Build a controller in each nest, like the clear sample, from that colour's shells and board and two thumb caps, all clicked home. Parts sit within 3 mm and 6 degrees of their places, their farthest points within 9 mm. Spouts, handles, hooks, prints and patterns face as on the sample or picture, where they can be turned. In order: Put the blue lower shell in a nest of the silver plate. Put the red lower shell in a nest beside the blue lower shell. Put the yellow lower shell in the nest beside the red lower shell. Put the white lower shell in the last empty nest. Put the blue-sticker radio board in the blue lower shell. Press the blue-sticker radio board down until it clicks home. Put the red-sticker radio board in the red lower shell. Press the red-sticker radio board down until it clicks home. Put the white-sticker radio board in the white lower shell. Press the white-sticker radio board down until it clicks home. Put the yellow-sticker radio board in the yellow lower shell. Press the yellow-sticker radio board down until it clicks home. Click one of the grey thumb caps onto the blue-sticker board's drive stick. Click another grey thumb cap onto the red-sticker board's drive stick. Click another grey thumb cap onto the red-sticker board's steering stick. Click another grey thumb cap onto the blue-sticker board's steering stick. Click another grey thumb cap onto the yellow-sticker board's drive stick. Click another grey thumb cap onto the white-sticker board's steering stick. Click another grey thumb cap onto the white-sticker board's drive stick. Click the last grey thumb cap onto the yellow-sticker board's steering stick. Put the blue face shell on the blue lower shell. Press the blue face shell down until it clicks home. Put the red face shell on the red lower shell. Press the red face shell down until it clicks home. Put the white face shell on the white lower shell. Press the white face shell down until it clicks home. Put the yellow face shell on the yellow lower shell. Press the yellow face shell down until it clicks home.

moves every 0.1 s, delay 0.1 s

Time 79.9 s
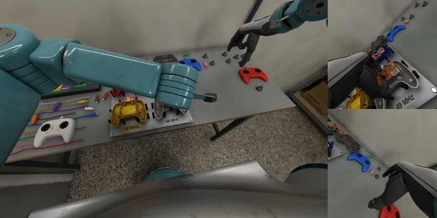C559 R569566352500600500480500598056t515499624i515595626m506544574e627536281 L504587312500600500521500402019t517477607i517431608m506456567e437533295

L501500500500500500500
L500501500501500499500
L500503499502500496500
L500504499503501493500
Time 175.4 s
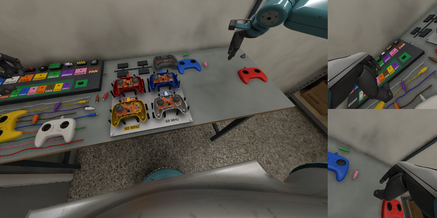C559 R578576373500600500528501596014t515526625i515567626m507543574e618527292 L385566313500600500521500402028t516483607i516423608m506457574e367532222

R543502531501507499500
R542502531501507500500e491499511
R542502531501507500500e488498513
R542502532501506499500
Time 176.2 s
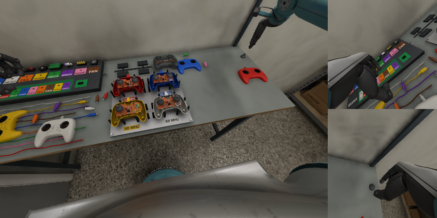C559 R613580398500600499546501589014t515526625i515567626m507543574e605531305 L385566313500600500521500402028t516483607i516423608m506457574e367532221

R506520505501501499500
R501512501
hold
hold
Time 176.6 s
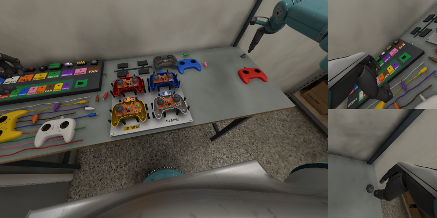C559 R616587401500600499547500588014t515526625i515567626m507543574e603533306 L385566313500600500521500402028t516483607i516423608m506457574e367532221

hold
R499504502
R499510504
R498515504501500501500
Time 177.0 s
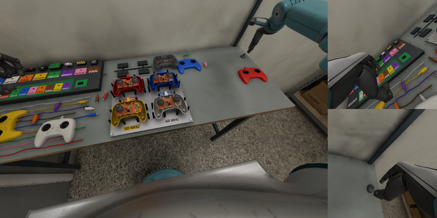C559 R616588401500600500547500588014t515526625i515567626m507543574e603534307 L385566313500600500521500402028t516483607i516423608m506457574e367532222

R498518503
R500515502
R500511501
hold
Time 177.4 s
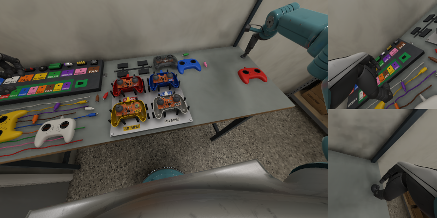C559 R616594402500600500547500588014t515526625i515567626m507543574e600537308 L385566313500600500521500402028t516483607i516423608m506457574e367532222

R500502500
hold
hold
Rt500505500i500496500
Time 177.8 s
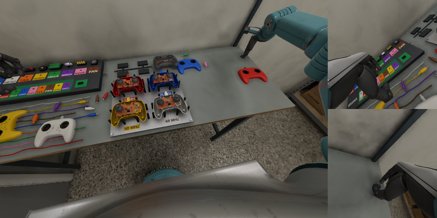C559 R616596402500600501547500588014t515526625i515567626m507543574e600538308 L385566313500600500521500402028t516483607i516423608m506457574e367532221

Rt500507500i500494500
Ri500494500
Rt500506500i501494500
Rt500506500i501494500
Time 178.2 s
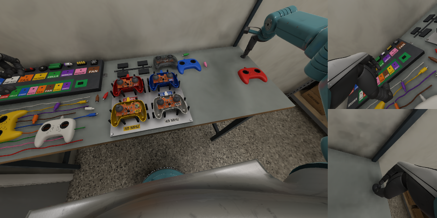C559 R616596402500600501547500588004t515533625i515561626m507543574e600538308 L385566313500600500521500402028t516483607i516423608m506457574e367532222

Rt500506500i501494500
Rt500503499i500497499
Rt501506497i501494497m500500498
R500499500m500500497
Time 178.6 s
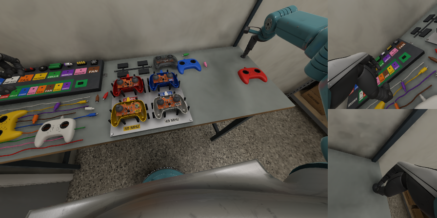C559 R616596403500600501547500588001t515535625i516559626m507543574e600538308 L385566313500600500521500402028t516483607i516423608m506457574e367532222

R500493500t500508498i501492498m500500497
R499484500m500500497
R499472499
R497462498m500500497e505479497
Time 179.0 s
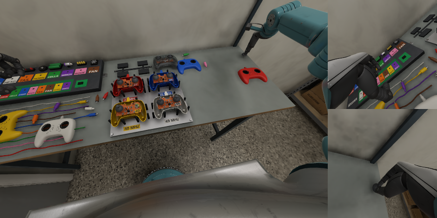C559 R615589402500600501547500588000t515536625i516558626m507544570e601535308 L385566313500600500521500402028t516483607i516423608m506457574e367532221

R489462493500498500500e512477491
R478468486500497500500m500500497e519480485
R467479478499496500500e522485480
R459488473499495500500
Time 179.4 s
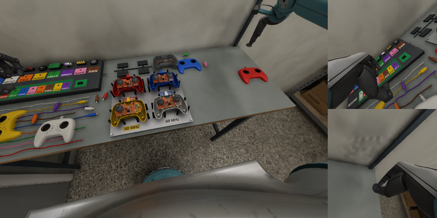C559 R609576398500600501545499589000t515536625i516558626m507544567e606528304 L385565313500600500521500402028t516483607i516423608m506457574e367532221

R454495470500494500500
R453499470500494500500
R453499471499494501500
R453499471499494501500e505497494
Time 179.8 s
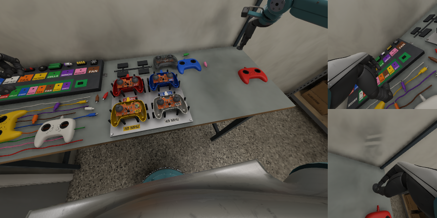C559 R590574385500600501537499593000t515536625i516558626m507544567e614525297 L385566313500600500521500402028t516483607i516423608m506457574e367532221

R454499470499493501500e502495497
R454500470499493500500e500495499
R454500470499493500500e496495503
R453499471499493501500e494494505
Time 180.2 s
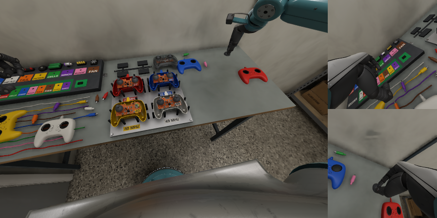C559 R570573372500600501528499596000t515536625i516558626m507544567e615524295 L385565313500600500521500402028t516483607i516423608m506457574e367532221

R454499471499493501500
R454500471499493500500
R454499471500492500500
R454499470500492500500
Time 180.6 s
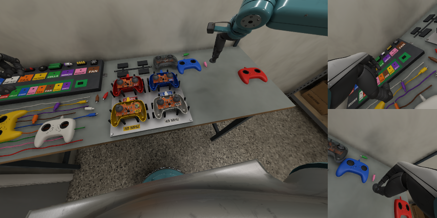C559 R551573360500600500518500598000t515536625i516558626m507544567e612522298 L385566313500600500521500402028t516483607i516423608m506457574e367532221

R454499470499492501500e480490514
R454499471499493501500
R454499471500493500500
R454499470500493500500
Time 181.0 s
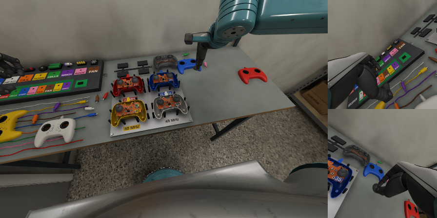C559 R531573347500600501507499600000t515536625i516558626m507544567e603518304 L385566313500600500521500402028t516483607i516423608m506457574e367532222

R454499471499493500500e465490517
R454499471499493500500e461487515
R454499471500493500500
R454498470500493501500
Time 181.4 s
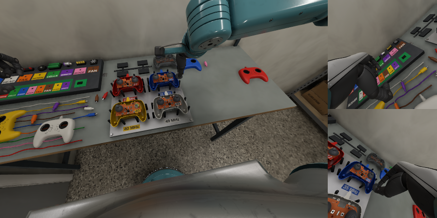C559 R510572332500600500495500600000t515536625i516558626m507544567e583512312 L386565313500600500521500402028t516483607i516423608m506457574e367532221

R455499470499493501500
R455499471499494500500
R454499471500495500500e450492503
R454500471500495500500e448493499
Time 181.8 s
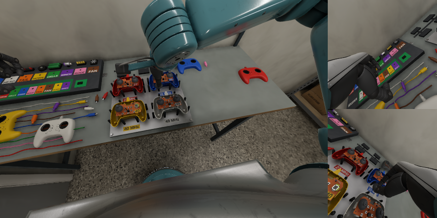C559 R490571319500600500486500599000t515536625i516558626m507544567e563511315 L385565313500600500521500402028t516483607i516423608m506457574e367532221

R457504472500495501500e451499497
R463510476500496501500e457506497
R475514484500497501500e472506498
R488515492e485509500
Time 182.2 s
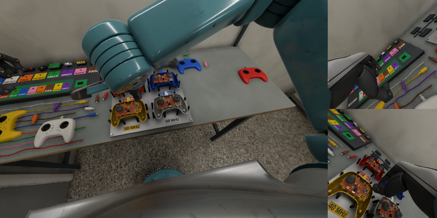C559 R475575309500600500480500598000t515536625i516558626m507544567e545511314 L385566313500600500521500402028t516483607i516423608m506457574e367532221

R496510497e495506501
hold
hold
Rt501508498
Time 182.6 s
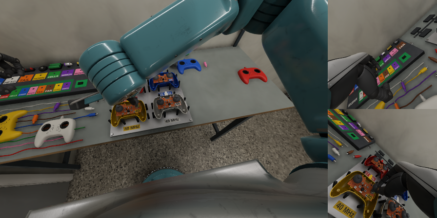C559 R474578308499600500480500598000t515536625i516558626m507544567e544513314 L385566313500600500521500402028t516483607i516423608m506457574e367532222

R501501500
R501505499
R502510498
R501511498
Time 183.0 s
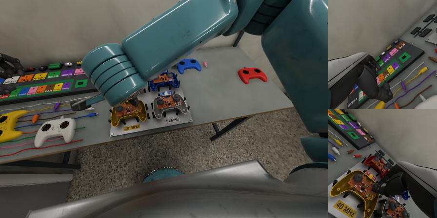C559 R474579308499600500480500598000t515536625i516558626m507544567e544514314 L385566313500600500521500402028t516483607i516423608m506457574e367532222

R500510499
R500510500
R500510500
R501511500
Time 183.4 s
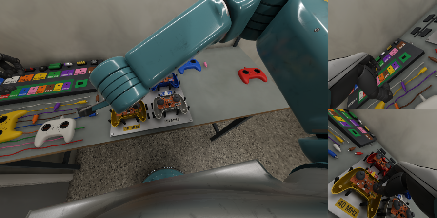C559 R474583308499600500480499598000t515536625i516557626m507544567e543517315 L385566313500600500521500402028t516483607i516423608m506457574e367532222

R501514501
hold
hold
R502509500
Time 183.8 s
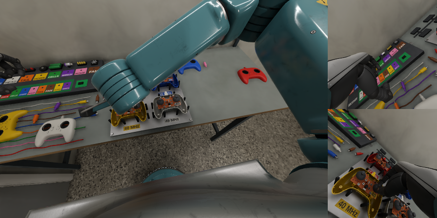C559 R474584308498600501480499598000t515535625i516557626m507544567e543517315 L385566313500600500521500402028t516483607i516423608m506457574e367532222

R502505500
R501503501
R501502500
R501502500
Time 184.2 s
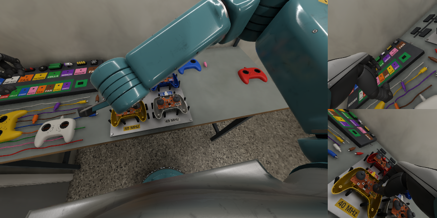C559 R474583308499600500480500598000t515535625i516557626m507544567e543517315 L385566313500600500521500402028t516483607i516423608m506457574e367532222

hold
hold
R501501501t500504499i500497499
Rt500499500i500499500
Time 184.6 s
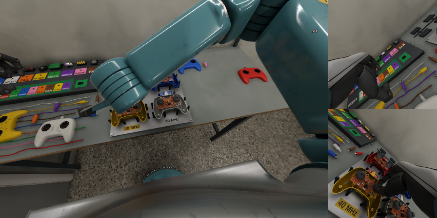C559 R474583308499600500480500598000t515535625i516557626m507544567e543517315 L385566313500600500521500402028t516483607i516423608m506457574e367532222

R500500500i500501500
R500498500t500499500i500502500
R500492500t500498500i500503500
R501484501t500497500i499503500
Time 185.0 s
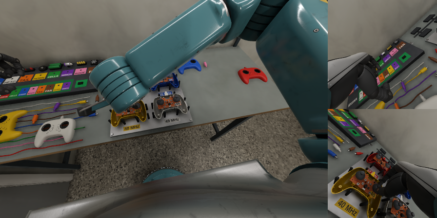C559 R474583307499600500480500598003t515533625i516559626m507544567e543517315 L385566313500600500521500402028t516483607i516423608m506457574e367532221

R504478505t500493499i499508499m500500502e511484498
R510478512t500489499i499512499m500499504
R518484523t500485500i500516500m500498504
R526492533t500483500i500517500m500499504
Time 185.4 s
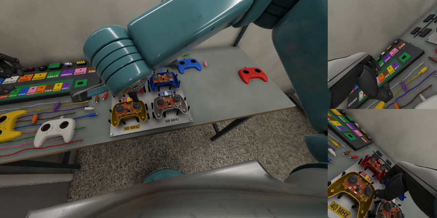C559 R478573313499600500480500598019t515523625i515571625m507543570e551511315 L385565313500600500521500402028t516483607i516423608m506457574e367532221

R532498539500500499500t500482500i500517500m499501504
R533501540t500482500i500517500
R532502540t500487500i500513500e542506499
R533503541e539507497
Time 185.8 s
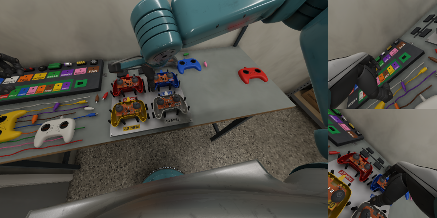C559 R492573330500600500480500598052t515501625i515592626m506543574e569513316 L385565313500600500521500402028t516483607i516423608m506457574e367532221

R533503541e535506495
R533504541
R532502540
R533503540
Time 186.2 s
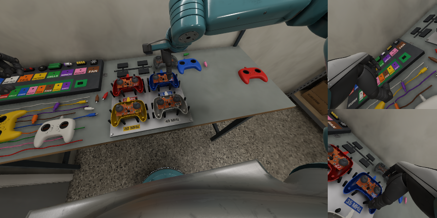C559 R505574347500600500480500598056t515499625i515595625m506544574e583517314 L385565313500600500521500402028t516483607i516423608m506457574e367532221

R533503541
R533503541
R532502540e514506495
R532502540e510503496
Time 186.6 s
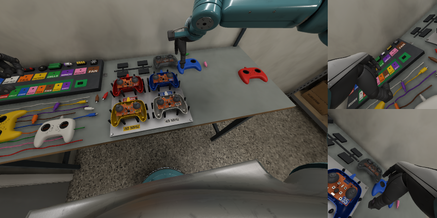C559 R519575365500600500480500598056t515499625i515595625m506544574e592521311 L385565313500600500521500402028t516483607i516423608m506457574e367532221

R532505540500501500500
R531508539
R527516533
R520523525
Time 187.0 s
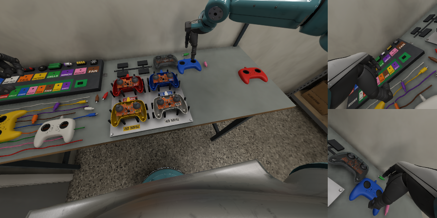C559 R532579381500600499481501598056t515499625i515595625m506544574e594524311 L385565313500600500521500402028t516483607i516423608m506457574e367532221

R511524514
R504520505
R501511500
R500504500
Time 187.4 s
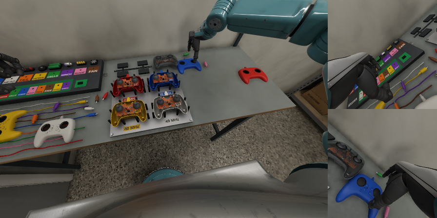C559 R535587385500600499481501598056t515499625i515595625m506544574e593529312 L385565313500600500521500402028t516483607i516423608m506457574e367532221

hold
hold
R499505499
R499511498501500499500
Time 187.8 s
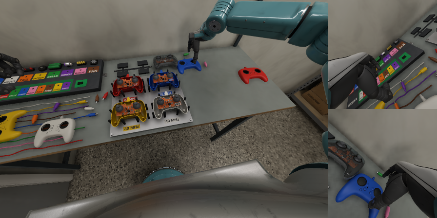C559 R535587385500600500481500598056t515499625i515595625m506544574e593529312 L385565313500600500521500402028t516483607i516423608m506457574e367532221

R500518498e499505501
R500520499e498505501
R500518500
R500512500
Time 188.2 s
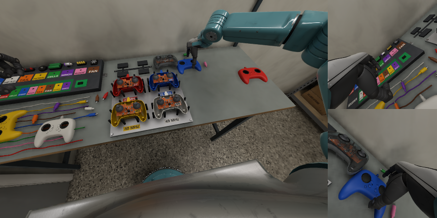C559 R535596384501600500481500598056t515499625i515595625m506544574e593532312 L385566313500600500521500402028t516483607i516423608m506457574e367532221

R500506500500501500500
hold
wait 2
Rt500503500i500495500
hold
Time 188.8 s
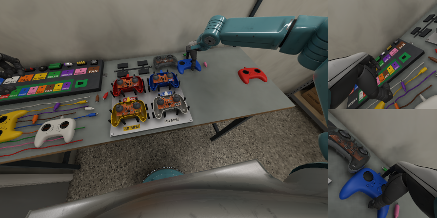C559 R535598384501600500481500598054t515499625i515594625m506544574e592533312 L385566313500600500521500402028t516483607i516423608m506457574e367532221

hold
Rt500502500i500495500
Rt500502500i500495500
Rt500502500i500495500
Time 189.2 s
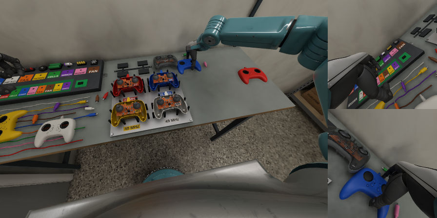C559 R535597384501600500481500598048t515503625i515587625m506544574e592533312 L385566313500600500521500402028t516483607i516423608m506457574e367532221

Rt500502500i500495500
Rt500502500i500495500
Rt500502500i500495500
Rt500501500i500497500
Rt500509500i501491499m500500498
Rt501516500i502484499m500500497
